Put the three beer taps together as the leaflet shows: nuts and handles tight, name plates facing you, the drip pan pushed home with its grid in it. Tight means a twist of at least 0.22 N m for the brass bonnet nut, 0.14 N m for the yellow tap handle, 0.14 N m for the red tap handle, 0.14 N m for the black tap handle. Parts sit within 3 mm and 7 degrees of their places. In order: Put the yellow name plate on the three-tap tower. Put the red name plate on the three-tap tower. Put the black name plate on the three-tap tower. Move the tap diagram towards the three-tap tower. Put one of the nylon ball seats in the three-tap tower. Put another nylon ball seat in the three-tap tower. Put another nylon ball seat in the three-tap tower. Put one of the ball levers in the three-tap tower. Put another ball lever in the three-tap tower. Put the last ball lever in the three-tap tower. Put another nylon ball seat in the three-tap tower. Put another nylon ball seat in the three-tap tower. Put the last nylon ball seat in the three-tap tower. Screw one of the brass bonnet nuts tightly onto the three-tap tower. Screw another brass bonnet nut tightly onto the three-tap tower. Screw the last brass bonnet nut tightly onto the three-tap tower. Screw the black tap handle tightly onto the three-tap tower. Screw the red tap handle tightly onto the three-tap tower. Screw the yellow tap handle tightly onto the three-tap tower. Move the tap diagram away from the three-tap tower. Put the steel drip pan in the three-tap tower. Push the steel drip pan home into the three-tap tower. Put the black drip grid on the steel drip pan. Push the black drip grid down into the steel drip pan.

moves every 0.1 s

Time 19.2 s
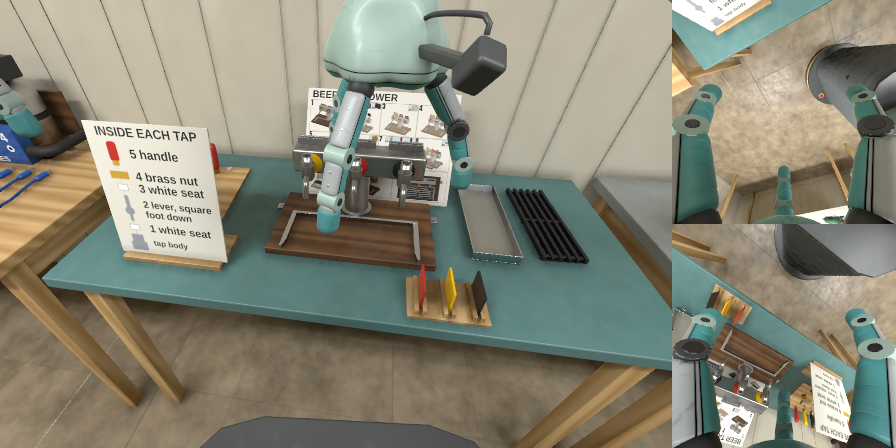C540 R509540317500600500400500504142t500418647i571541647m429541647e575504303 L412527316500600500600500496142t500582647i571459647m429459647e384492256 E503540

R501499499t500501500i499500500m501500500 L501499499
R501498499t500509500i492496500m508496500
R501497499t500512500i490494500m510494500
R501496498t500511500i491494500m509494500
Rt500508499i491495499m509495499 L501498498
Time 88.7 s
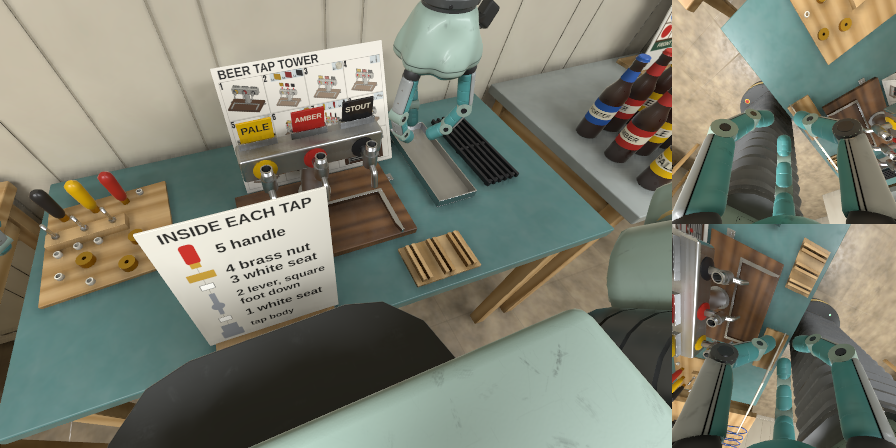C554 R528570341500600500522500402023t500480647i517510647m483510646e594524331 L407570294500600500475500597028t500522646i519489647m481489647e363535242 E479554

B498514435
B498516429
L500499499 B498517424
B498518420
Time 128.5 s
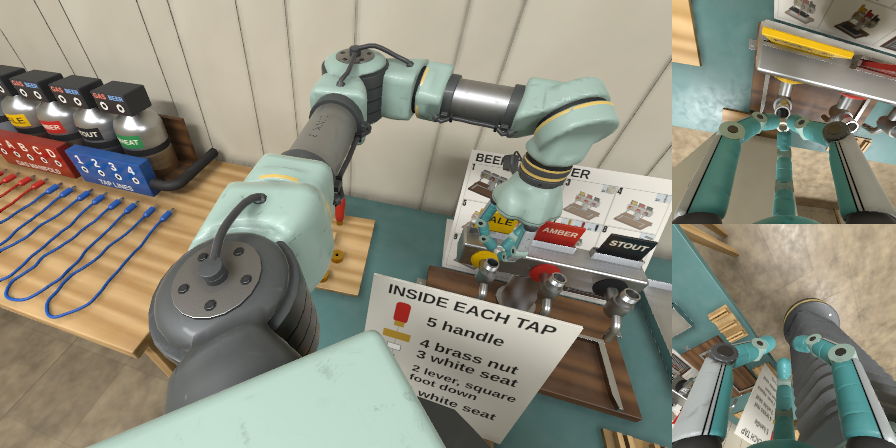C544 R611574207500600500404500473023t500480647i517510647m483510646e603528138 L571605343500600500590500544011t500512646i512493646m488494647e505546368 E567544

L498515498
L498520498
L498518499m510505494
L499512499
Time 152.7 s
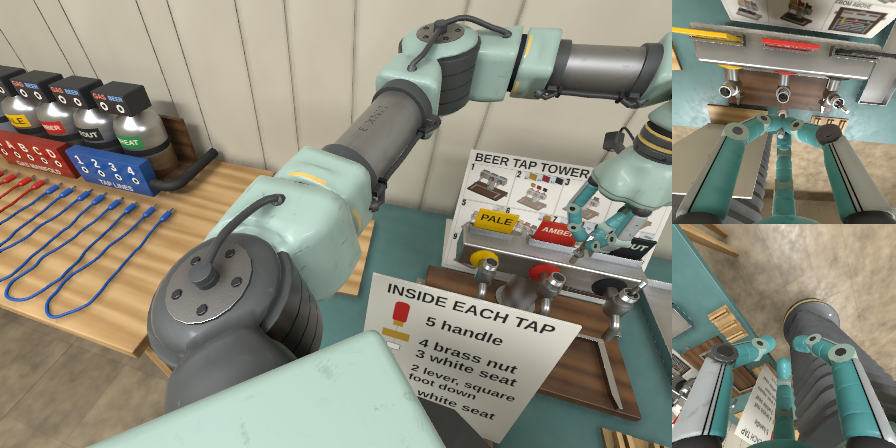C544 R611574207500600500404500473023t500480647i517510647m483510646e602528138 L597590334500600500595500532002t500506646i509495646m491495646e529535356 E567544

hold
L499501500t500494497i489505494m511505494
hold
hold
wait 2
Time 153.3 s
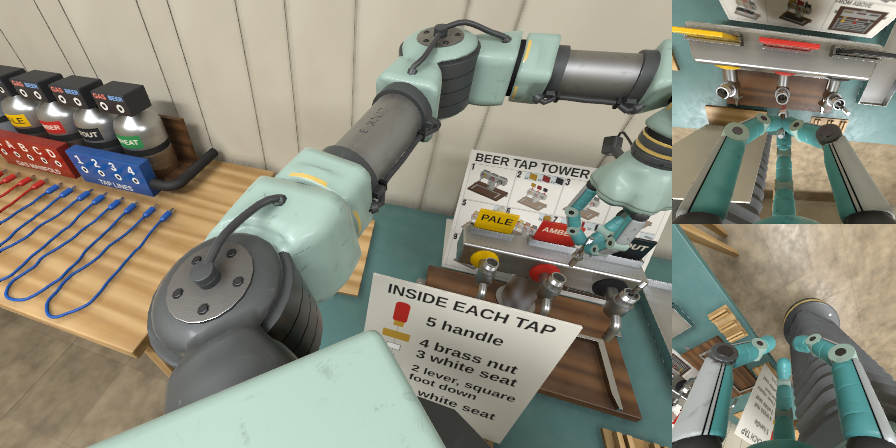C544 R611574207500600500404500473023t500480647i517510647m483510646e603528138 L597591334500600500595500532002t500506646i509495646m491495646e530537356 E567544

L498499500
L497499501
hold
hold
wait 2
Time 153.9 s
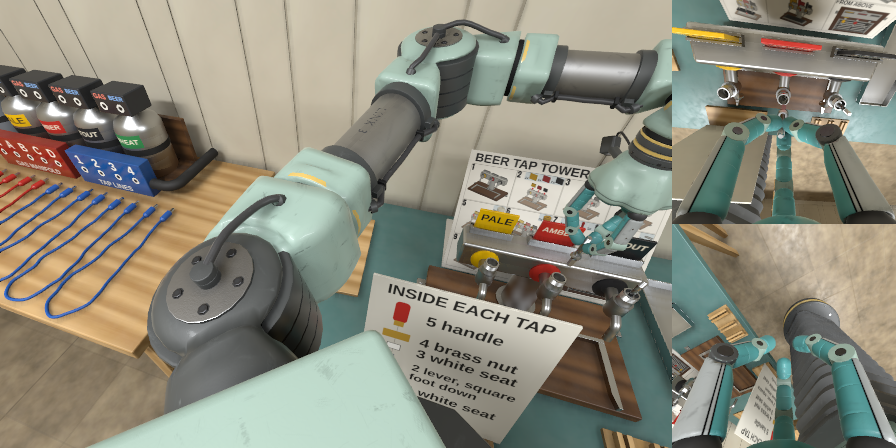C544 R611574207500600500404500473023t500480647i517510647m483510646e603528138 L597591334500600500595500532002t500506646i509495646m491495646e530537356 E567544

L499508500499500502500
L500517500497500504500
L500523501497500505500
L501522501497499504500
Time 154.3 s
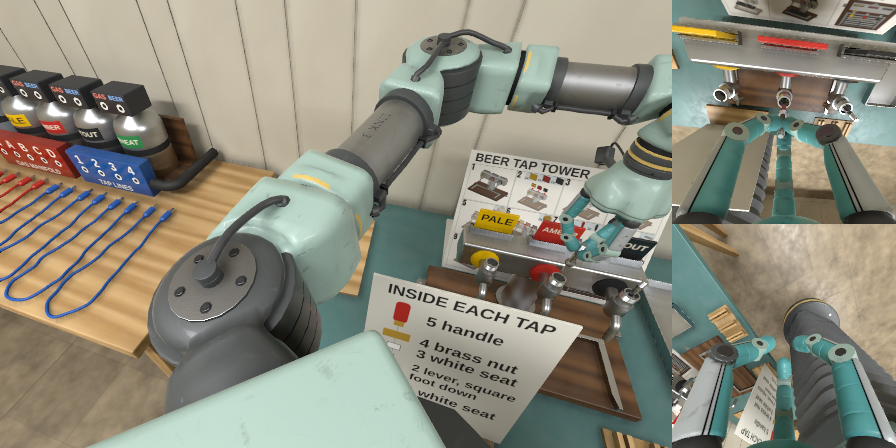C544 R611574207500600500404500473023t500480647i517510647m483510646e603528138 L597596334496600498595504532002t500506646i509495646m491495646e531539356 E567544

L500519500
L499516500
L498514499
L498512500
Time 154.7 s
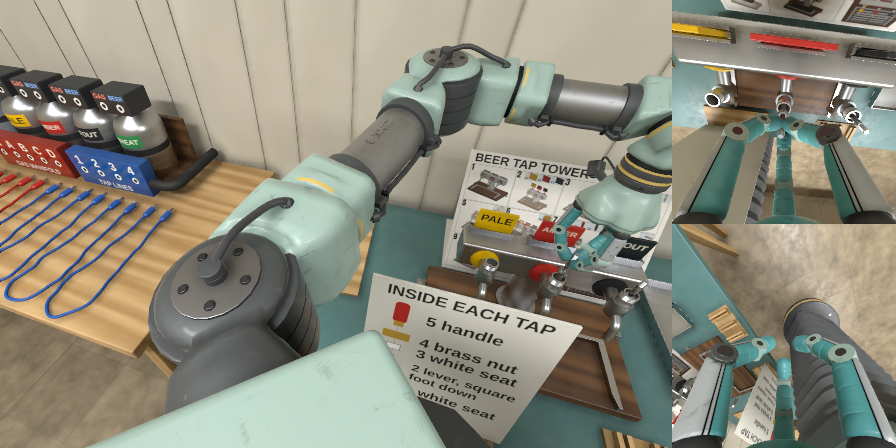C544 R611574207500600500404500473023t500480647i517510647m483510646e603528138 L597601334495600496594506532002t500506646i509495646m491495646e532542356 E567544

L498508500
L499504500
hold
hold
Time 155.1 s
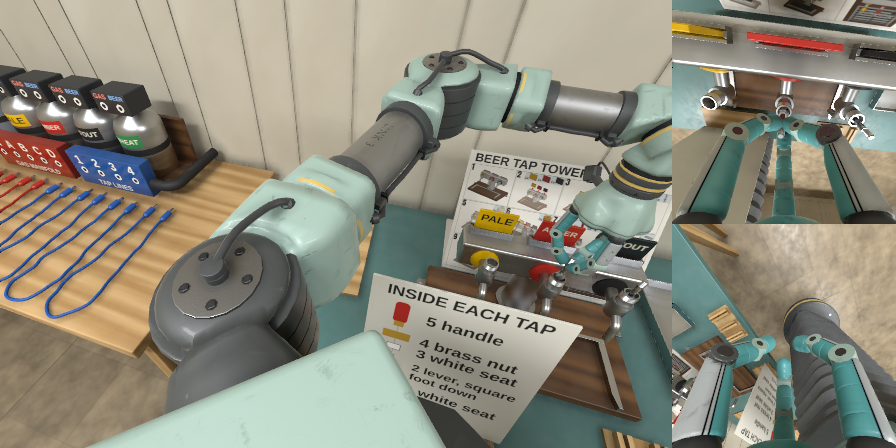C544 R611574207500600500404500473023t500480647i517510647m483510646e603528138 L597604335495600496594506532002t500506646i509495646m491495646e532544356 E567544

hold
L499504500
L498508500i488505493m511504494
L498508500
hold
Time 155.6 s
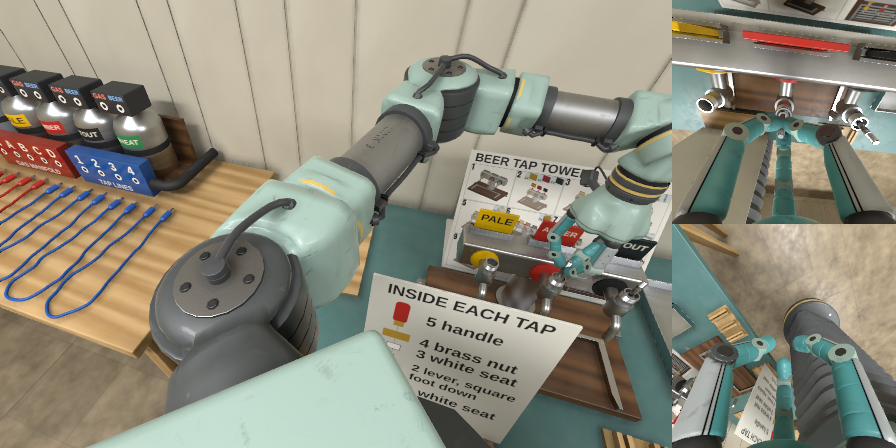C544 R611574207500600500404500473023t500480647i517510647m483510646e603528138 L597606335495600496594506532002t500506646i509495646m491494646e532545356 E567544

hold
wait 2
L499502499
L499504499
L499504500
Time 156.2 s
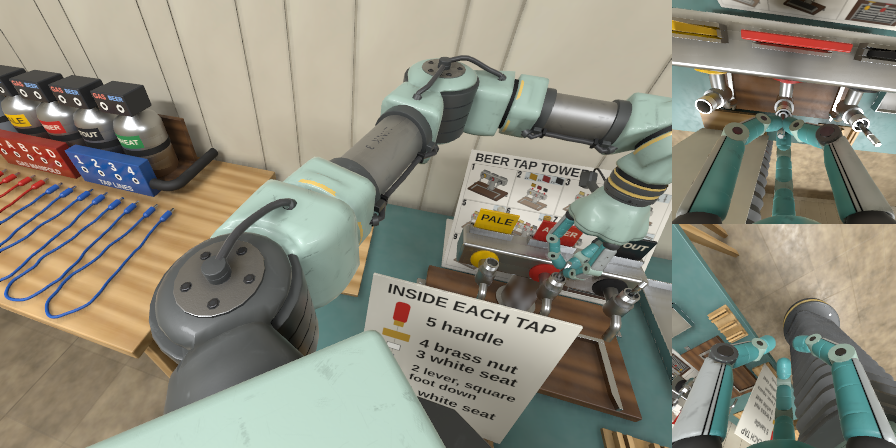C544 R611574207500600500404500473023t500480647i517510647m483510646e603528138 L597607335495600496594506532002t500506646i509495646m491494646e532546356 E567544

L499502500
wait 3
Lt500497499i494502497m506502497
Lt500499500i499500500m501500500
Lt500502500i501499500m499499500
Lt500503500i502499500m498499500
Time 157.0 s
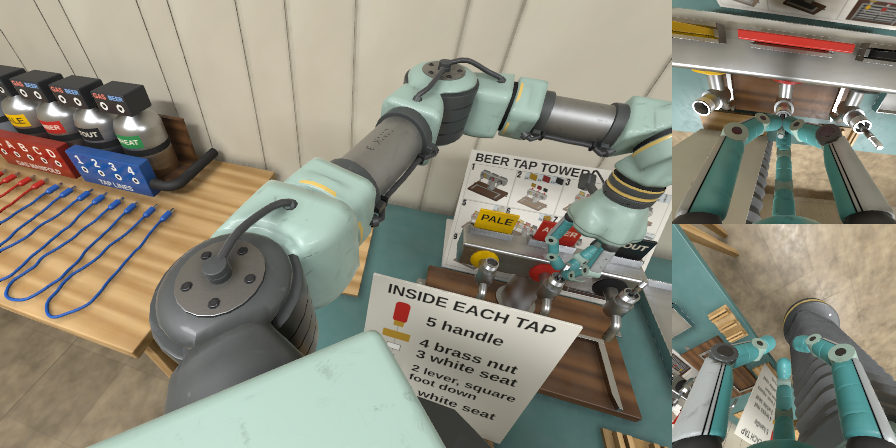C544 R611574207500600500404500473023t500480647i517510647m483510646e603528138 L597608335495600496594506532005t500507647i510494647m490494647e532546356 E567544

Lt500504499i503498499m497498499
Lt500509500i506497500m494497500
Li505497500m495497500
Li502499501m498499501
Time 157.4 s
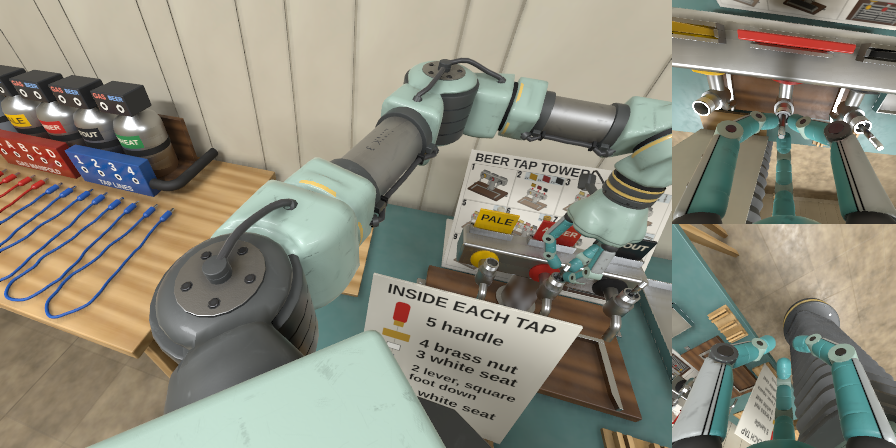C544 R611574207500600500404500473023t500480647i517510647m483510646e603528138 L597608335495600496594506532017t500515646i515492646m485491646e532546356 E567544

hold
hold
L499492500t500505500i504498500m497498500
L499481500
L494470502
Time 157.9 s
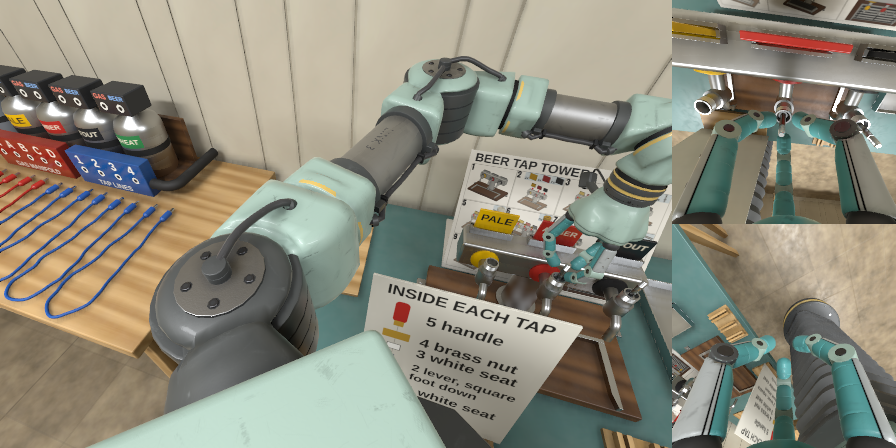C544 R611574207500600500404500473023t500480647i517510647m483510646e603528138 L597607335495600496594506532022t500519647i516491647m484490647e532545356 E567544

L486465506m498499500
L474468513
L460475521
L448483528500501500500
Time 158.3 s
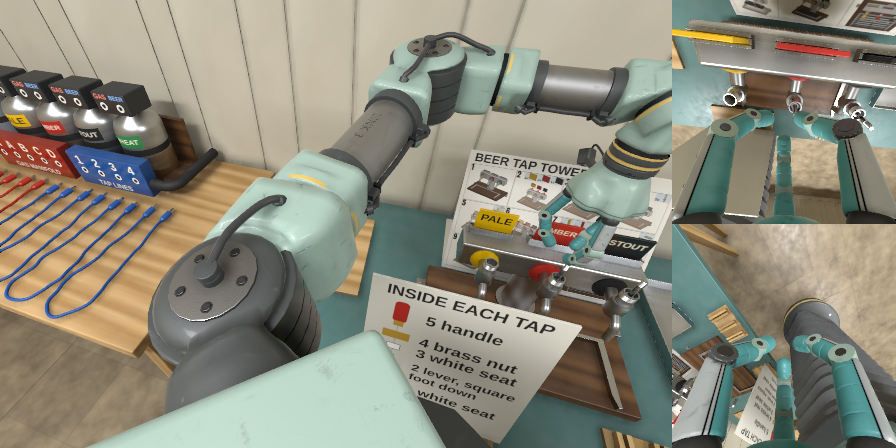C544 R611574207500600500404500473023t500480647i517510647m483510646e602528138 L591597338495600497594506532028t500522647i519489647m481489647e525540359 E567544

L440491533
L437497535
L436503535500500500500
L437506534501500499500
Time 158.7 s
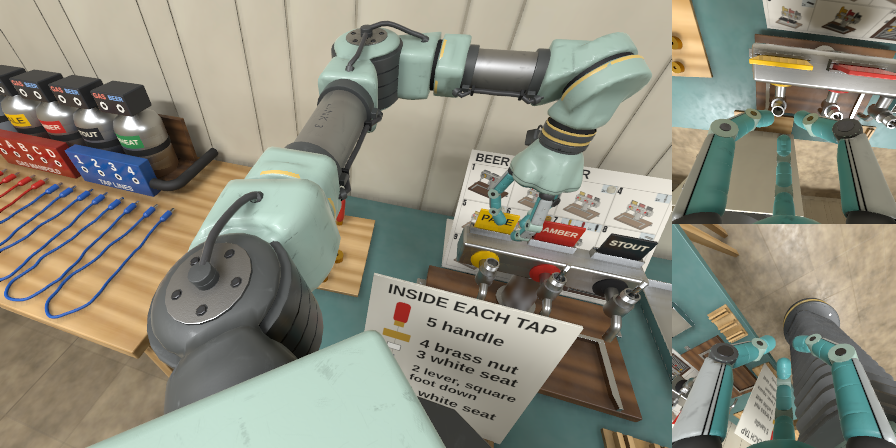C544 R611574207500600500404500473023t500480647i517510647m483510646e603528138 L575595347496600497595505532028t500522647i519489647m481489647e506539367 E567544

L437508533
L437509533
L437510533500501500500
L438512533500501500500
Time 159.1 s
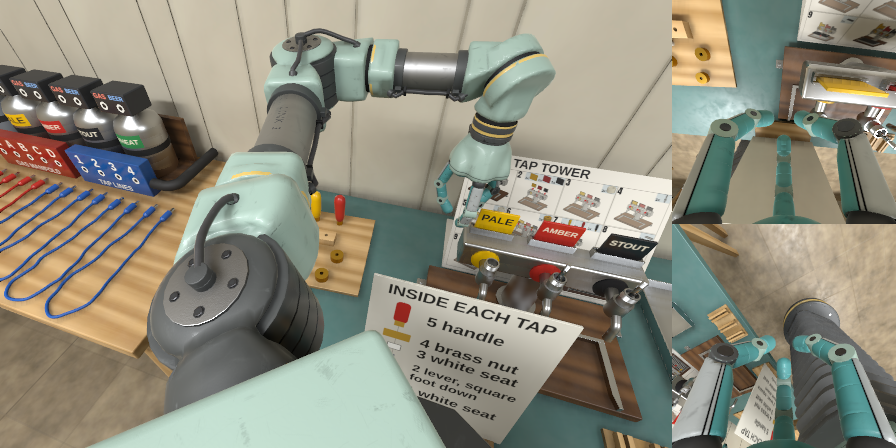C544 R611574207500600500404500473023t500480647i517510647m483510646e603528138 L556598358497600498595504532028t500522647i519489647m481489647e485543371 E567544

L438514533
L438515533
L439515533501500500500
L439515533501500499500
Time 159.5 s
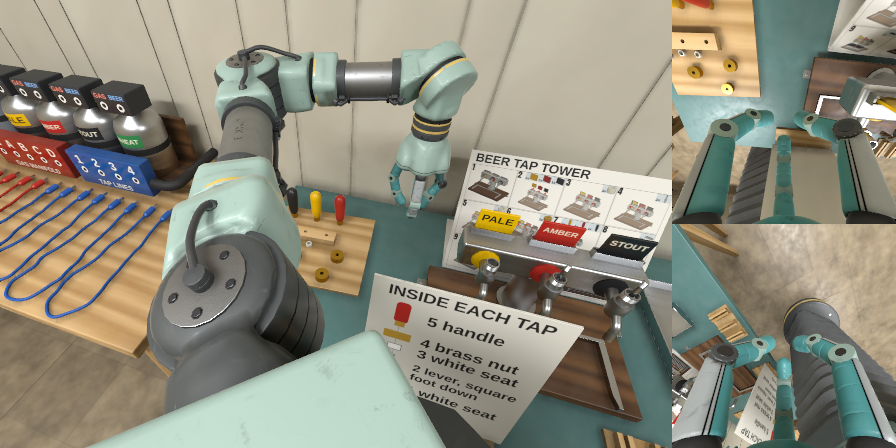C544 R611574207500600500404500473023t500480647i517510647m483510646e603528138 L534603370497600497595503531028t500522647i519489647m481489647e465548369 E567544

L439516533
L439517533
L439518532501501500500
L439519532
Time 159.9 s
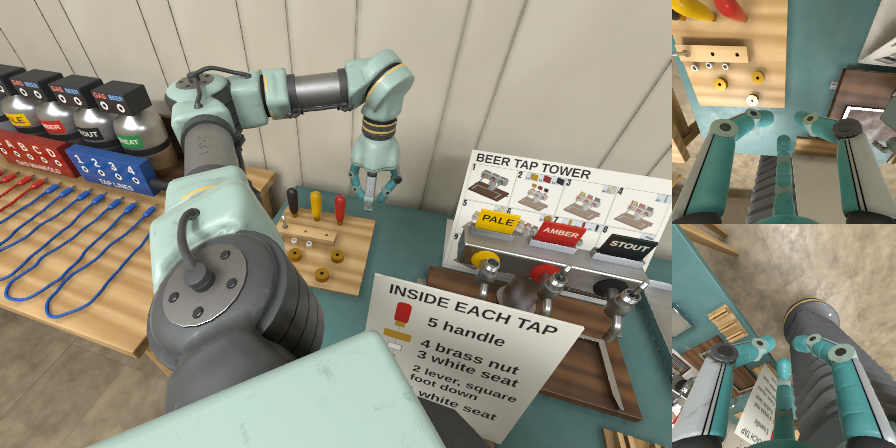C544 R612574207500600500404500473023t500480647i517510647m483510646e603528138 L515609381498600498595502531028t500522647i519489647m481489647e448554364 E567544

L439520532501501500500e460516480
L440521532
L440521532501500499500
L441523532
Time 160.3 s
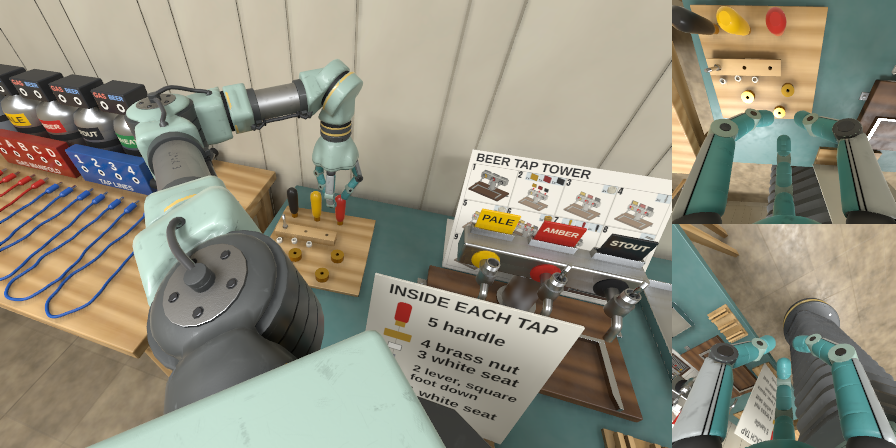C544 R612574207500600500404500473023t500480647i517510647m483510646e603528138 L499615390499600498595502530028t500522647i519489647m481489647e435559358 E567544

L440524531501500499500
L441525531e480510485
L442527530
L446530529501501500500
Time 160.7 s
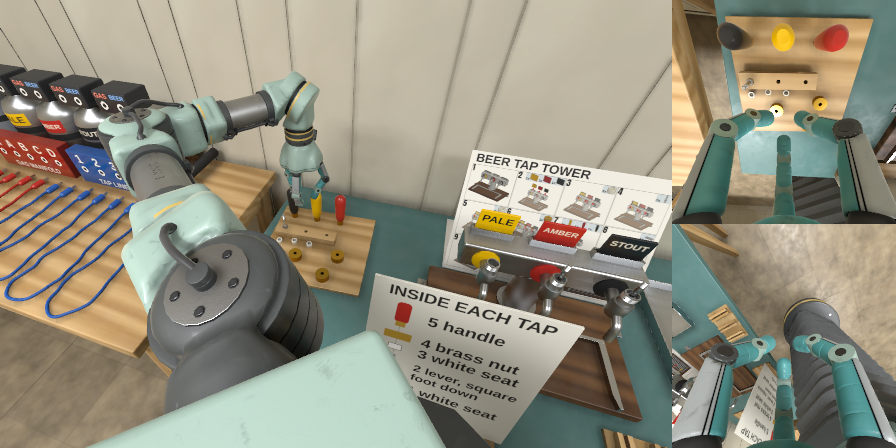C544 R612574207500600500404500473023t500480647i517510647m483510646e604528138 L478624401500600499595500530028t500522647i519489647m481489647e428562352 E567544

L451534526501501500500
L461534520
L475533512
L487525505
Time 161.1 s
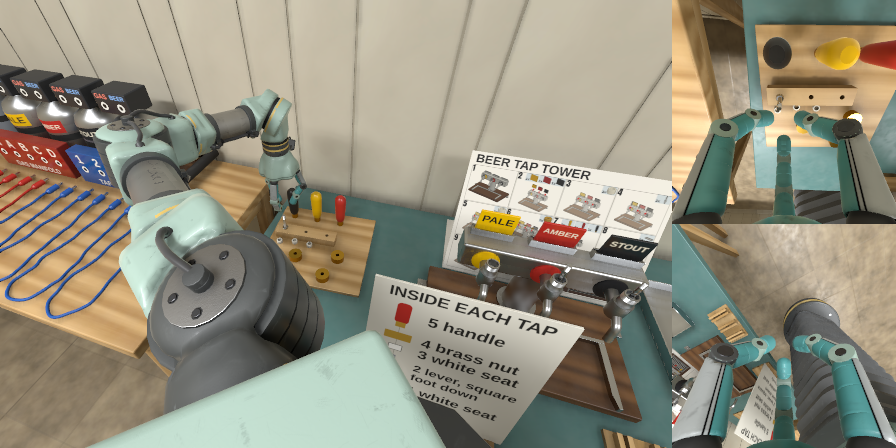C544 R612575207500600500404500473023t500480647i517510647m483510646e604528138 L465635408500600499596500529028t500522647i519489647m481489647e426564351 E567544

L495515501
hold
L500501499
hold
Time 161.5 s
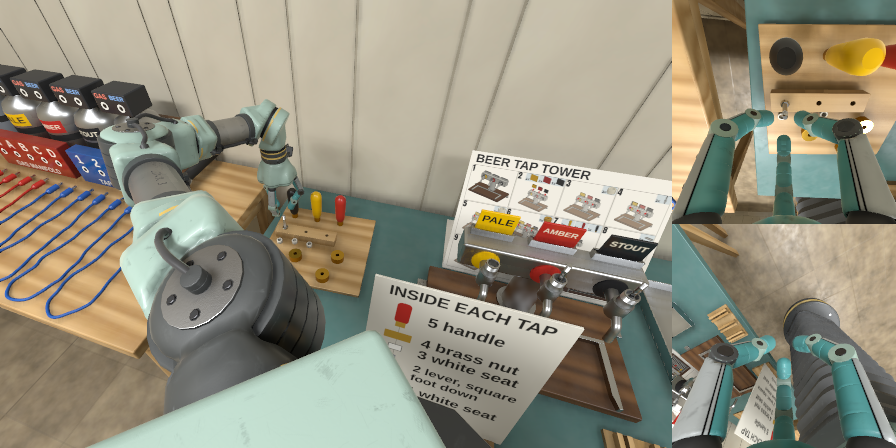C544 R612575207500600500404500473023t500480647i517510647m483510646e604528138 L463640409500600499596500529028t500522647i519489647m481489647e427565351 E567544

hold
L500508499e501507500
L500517498t500496500i496502500m504502500
L500524498t500495500i495502500m505503500
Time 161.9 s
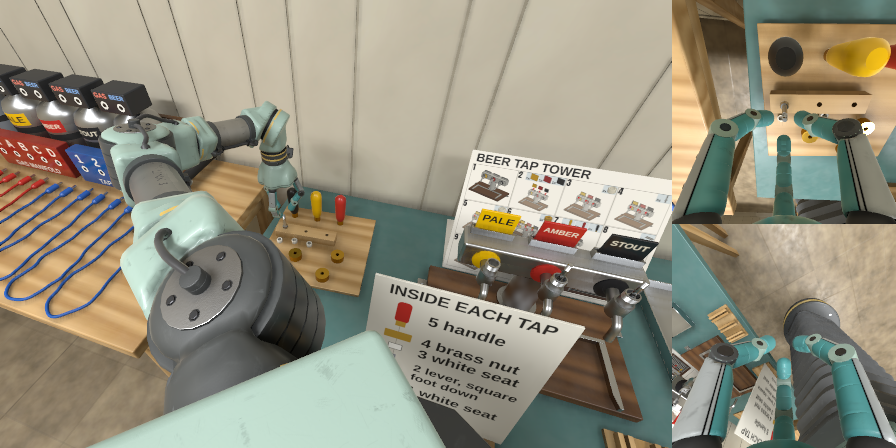C544 R612574207500600500404500473023t500480647i517510647m483510646e604528138 L463641409500600500596500529028t500522647i519489647m481489647e427566351 E567544

L499523498t500495500i495503500
L499516499t500495500i495503500m505503500
Lt500495500i495503500m505503500
Lt500495500i495503500m505503500
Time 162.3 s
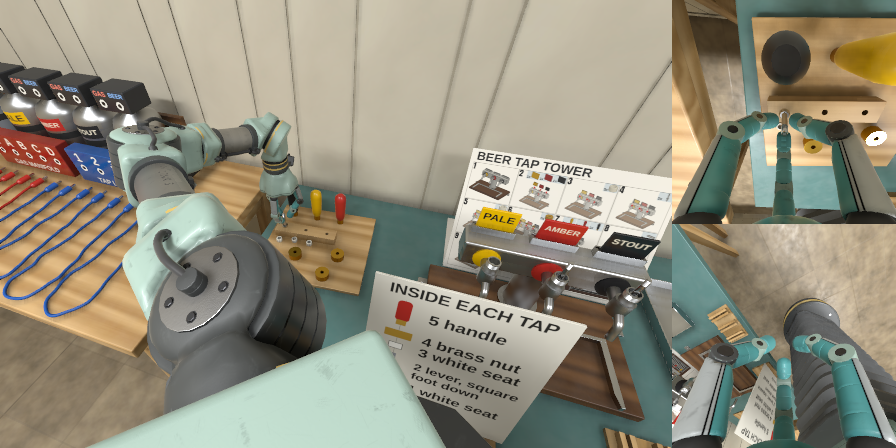C544 R612573207500600500404500473023t500480647i517510647m483510646e604527138 L463647409500600499596500529013t500515647i513493647m487492647e428567352 E567544

Lt500495500i495503500m505503500
Lt500495500i495503500m505503500
Lt500495500i495503499m505503499
Lt500499499i497501498m503502498
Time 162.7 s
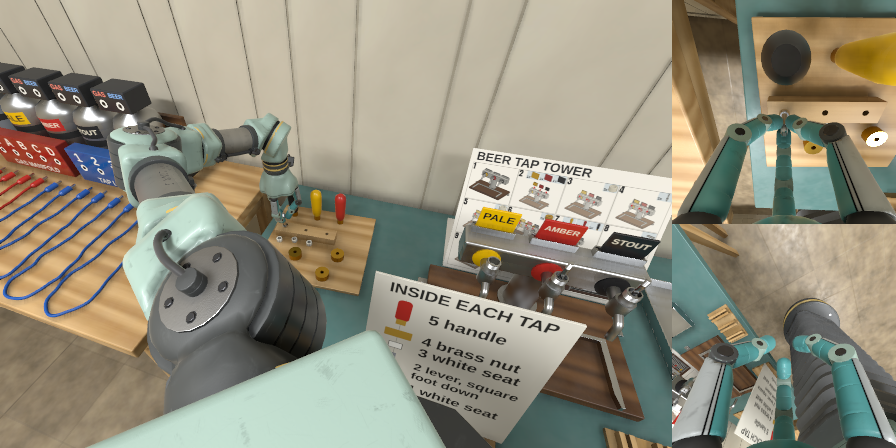C544 R612573207500600500404500473023t500480647i517510647m483510646e604528138 L463647409500600500596500529005t500511647i509495648m491494648e428567352 E567544

Lt500496497i493504496m507505495
Lt500492495i490506493m511507493
Lt500491495i489506493m512507493
hold
